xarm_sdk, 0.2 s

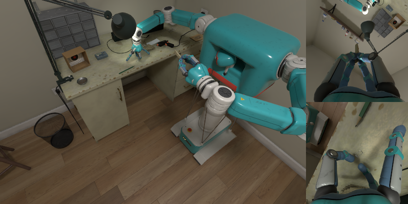R 357 -587 777, -1 -1 -100, -14 -99 1, 16, tips 0 -16 110, 93 0 112, 0 13 109, -94 0 110. L 488 10 1164, -14 -99 5, 14 -7 -99, 3, tips 0 8 122, 6 0 123, 0 -9 123, -5 0 123. Camera 881 372 1540, -37 -52 -77, -82 57 1
right.set_servo_cartesian([357.4, -587.3, 776.9, 179.4, 0.6, -8.1])
right.set_gripper_position(105)
right.move_thumb(0.0, -16.4, 109.8)
right.move_index(92.7, 0.0, 111.6)
right.move_middle(0.0, 12.5, 108.8)
right.move_ring(-94.3, 0.0, 109.6)
left.set_servo_cartesian([488.4, 9.7, 1163.5, -87.4, 8.4, 172.1])
left.set_gripper_position(22)
left.move_thumb(0.0, 8.1, 121.8)
left.move_index(5.6, 0.0, 122.8)
left.move_middle(0.0, -8.6, 122.7)
left.move_ring(-4.5, 0.0, 122.8)

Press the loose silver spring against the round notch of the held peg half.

right.set_servo_cartesian([356.5, -587.0, 775.9, 179.7, 0.4, -8.5])
right.set_gripper_position(145)
right.move_thumb(0.0, -17.6, 111.6)
right.move_index(95.1, 0.0, 109.3)
right.move_middle(0.0, 17.4, 111.3)
right.move_ring(-95.9, 0.0, 108.6)
left.set_servo_cartesian([488.6, 9.6, 1163.5, -87.4, 8.4, 172.1])
left.set_gripper_position(0)
left.move_thumb(1.0, -15.9, 103.7)
left.move_index(-20.4, -4.0, 102.8)
left.move_middle(2.0, 31.4, 76.7)
left.move_ring(23.5, -5.0, 99.8)
